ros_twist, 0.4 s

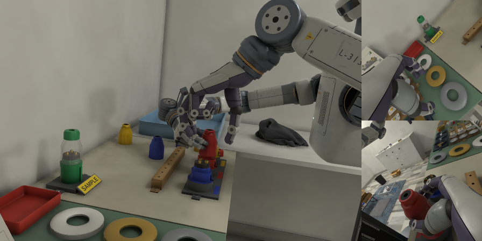R 460 -29 895, -90 13 -41, 14 99 1, 50, tips 16 16 125, 24 81 125, 7 80 125, -10 42 56, -22 42 51. L 417 387 1032, 0 0 -100, -96 26 0, 60, tips 15 -10 124, 24 -84 125, 6 -84 125, -10 -40 66, -22 -39 59. Camera 374 938 1171, 17 -96 -21, -98 -20 9

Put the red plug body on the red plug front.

right_twist: {linear: {x: 0.000, y: 0.000, z: -0.008}, angular: {x: 0.00, y: 0.00, z: 0.00}}
right_gripper: {position: 0.051}
right_thumb: {thumb_x: -0.006, thumb_y: -0.086, thumb_z: 0.021}
right_index: {index_x: 0.004, index_y: 0.046, index_z: 0.005}
right_middle: {middle_x: 0.001, middle_y: 0.045, middle_z: 0.010}
right_ring: {ring_x: 0.000, ring_y: 0.000, ring_z: 0.000}
right_little: {little_x: 0.000, little_y: 0.000, little_z: 0.000}
left_twist: {linear: {x: 0.000, y: 0.000, z: 0.000}, angular: {x: 0.00, y: 0.00, z: 0.00}}
left_gripper: {position: 0.060}
left_thumb: {thumb_x: 0.000, thumb_y: 0.000, thumb_z: 0.000}
left_index: {index_x: 0.000, index_y: 0.000, index_z: 0.000}
left_middle: {middle_x: 0.000, middle_y: 0.000, middle_z: 0.000}
left_ring: {ring_x: 0.000, ring_y: 0.000, ring_z: 0.000}
left_little: {little_x: 0.000, little_y: 0.000, little_z: 0.000}
